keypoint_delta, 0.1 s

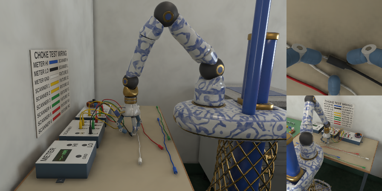R -48 398 977, 2 100 -6, -35 6 94, 38, tips 0 -27 133, 23 13 133, -24 14 133. Base. Camera 1210, 1 21 98, 100 -3 0

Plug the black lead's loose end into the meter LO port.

R499498501503499495499500504t500499500i501500499m500500500 B500500500
